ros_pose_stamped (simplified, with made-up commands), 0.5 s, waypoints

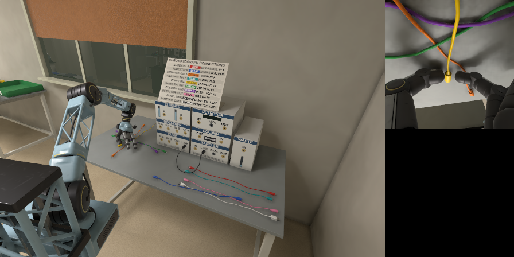R 779 193 10, -37 11 -92, -49 -87 9, 18, tips 0 -22 158, 30 125 157, 0 20 160, -30 124 157. Base. Camera -340 -492 774, 88 13 -45, 16 -99 4
pose: {position: {x: 0.7788, y: 0.1930, z: 0.0104}, orientation: {x: -0.945, y: 0.259, z: 0.199, w: 0.006}}
gripper: {position: 0.0184}
thumb: {thumb_x: 0.0000, thumb_y: -0.0220, thumb_z: 0.1582}
index: {index_x: 0.0303, index_y: 0.1246, index_z: 0.1569}
middle: {middle_x: 0.0000, middle_y: 0.0196, middle_z: 0.1599}
ring: {ring_x: -0.0303, ring_y: 0.1244, ring_z: 0.1568}
base: {forward: 0.0000, left: 0.0000, turn_left: 0.000}

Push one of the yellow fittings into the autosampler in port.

pose: {position: {x: 0.7789, y: 0.1931, z: 0.0022}, orientation: {x: -0.945, y: 0.260, z: 0.198, w: 0.006}}
gripper: {position: 0.0119}
thumb: {thumb_x: 0.0000, thumb_y: -0.0183, thumb_z: 0.1576}
index: {index_x: 0.0303, index_y: 0.1242, index_z: 0.1574}
middle: {middle_x: 0.0000, middle_y: 0.0156, middle_z: 0.1600}
